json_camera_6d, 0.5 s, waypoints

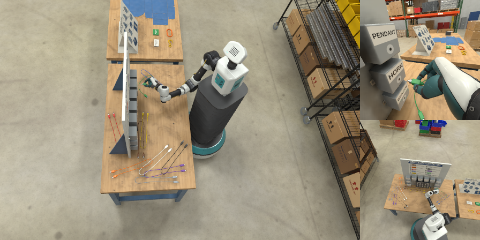R -291 -304 2143, -78 15 60, -4 -98 20, 4, tips 16 33 124, 16 59 125, 7 45 63, -10 43 56, -22 42 51. Base. Camera 1968, 12 -45 -88
{"arm": {"position": [-0.291, -0.304, 2.143], "rotation": [-0.620, -0.133, -0.773, -0.038, -0.979, 0.199], "gripper": 0.004, "thumb": [0.016, 0.033, 0.124], "index": [0.016, 0.059, 0.125], "middle": [0.007, 0.045, 0.063], "ring": [-0.010, 0.043, 0.056], "little": [-0.022, 0.042, 0.051]}, "base": [0.000, 0.000, 0.000]}

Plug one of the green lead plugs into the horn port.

{"arm": {"position": [-0.303, -0.304, 2.145], "rotation": [-0.620, -0.136, -0.773, -0.041, -0.978, 0.205], "gripper": 0.000, "thumb": [0.017, 0.040, 0.123], "index": [0.017, 0.053, 0.124], "middle": [0.007, 0.044, 0.064], "ring": [-0.010, 0.043, 0.057], "little": [-0.021, 0.041, 0.052]}, "base": [0.000, 0.000, 0.000]}
